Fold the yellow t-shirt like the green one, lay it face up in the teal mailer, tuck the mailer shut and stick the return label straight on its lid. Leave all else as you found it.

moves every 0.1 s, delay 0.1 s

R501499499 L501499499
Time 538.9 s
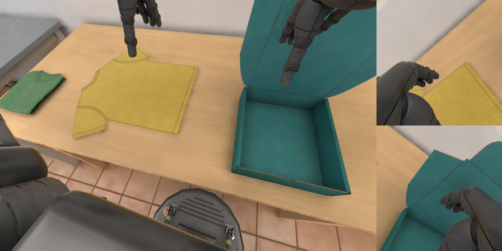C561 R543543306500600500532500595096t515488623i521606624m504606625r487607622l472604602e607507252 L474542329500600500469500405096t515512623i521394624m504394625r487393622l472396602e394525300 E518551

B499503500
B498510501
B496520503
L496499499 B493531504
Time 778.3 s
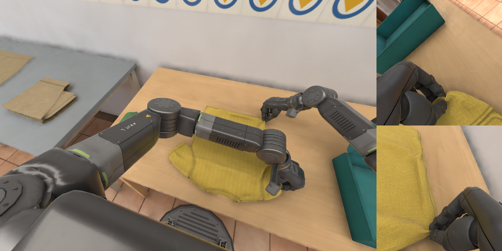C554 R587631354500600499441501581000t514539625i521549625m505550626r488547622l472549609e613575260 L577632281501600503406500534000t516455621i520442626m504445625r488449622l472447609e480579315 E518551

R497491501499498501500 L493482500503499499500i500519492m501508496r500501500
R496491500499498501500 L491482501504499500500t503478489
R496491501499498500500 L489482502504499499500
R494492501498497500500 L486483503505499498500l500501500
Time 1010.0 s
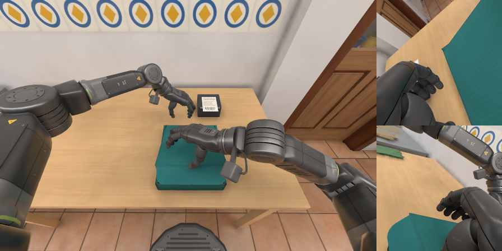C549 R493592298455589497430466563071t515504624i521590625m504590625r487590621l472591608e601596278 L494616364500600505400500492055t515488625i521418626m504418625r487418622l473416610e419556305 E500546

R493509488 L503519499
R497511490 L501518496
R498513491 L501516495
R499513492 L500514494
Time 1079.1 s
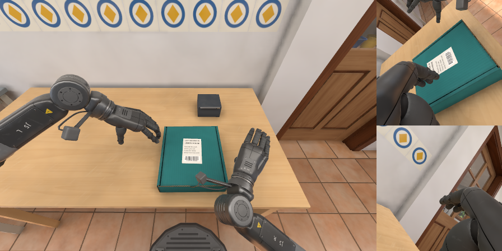C548 R553604316542556571529417548096t515488623i521606624m504606626r487607621l472603603e587627228 L459597317499600506400500491096t515512623i521396625m504394626r487393622l472396602e377572270 E500546

R519489497502507498500 L483489494
R521487497502507498500 L481488493
R522486498503508498500 L480489492
R523486498503508498500e506497504 L480488492
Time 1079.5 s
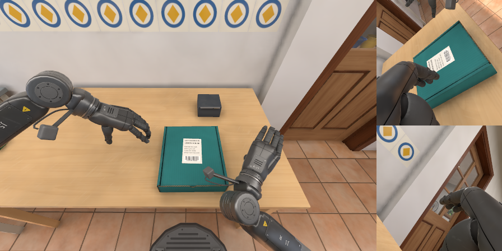C548 R562599315551553568531415543096t515488623i521606624m504606626r487607621l472603603e588626228 L451593314500600506400500491096t515512623i521396625m504394626r487393622l472396602e373568264 E500546

R523486498503508498500e507497505 L480488493499501499500
R522487498503508498500e506497504 L481488493
R520488498502508498500 L482490494
R518490498502507498500 L484491495
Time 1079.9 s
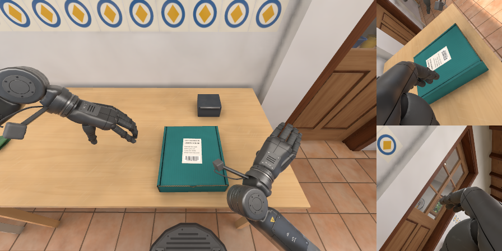C548 R571594313560549563533413536096t515488623i521606624m504606626r487607621l472603603e591625230 L442588311501600505400501492096t515512623i521396625m504394626r487393622l472396602e369564257 E500546

R515492499502505499500 L488492496
R509495500 L493495498
R504498500500501500500
hold
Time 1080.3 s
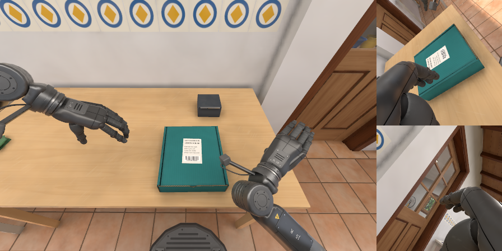C548 R575592313563547561534412532096t515488623i521606624m504606626r487607621l472603603e592625230 L439586310501600505400501492096t515512623i521396625m504394626r487393622l472396602e367562254 E500546

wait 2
L501499500
R501500501
hold
R502500501
hold
R501500501
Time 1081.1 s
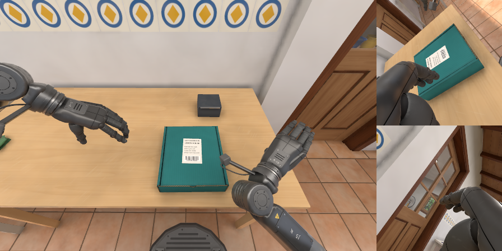C548 R575592313563547561534412533096t515488623i521606624m504606626r487607621l472603603e592625230 L439586310500600505400501492096t515512623i521396625m504394626r487393622l472396602e367562254 E500546

hold
hold
hold
hold
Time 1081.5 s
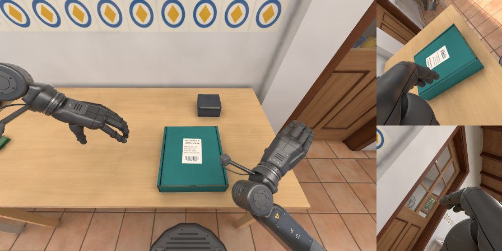C548 R575592313563547561534412533096t515488623i521606624m504606626r487607621l472603603e592625230 L439586310500600505400501492096t515512623i521396625m504394626r487393622l472396602e367562254 E500546

hold
hold
hold
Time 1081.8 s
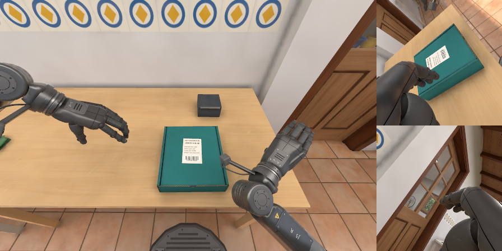C548 R575592313563547561534412533096t515488623i521606624m504606626r487607621l472603603e592625230 L439586310500600505400501492096t515512623i521396625m504394626r487393622l472396602e367562254 E500546

hold
hold
hold
hold
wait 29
done
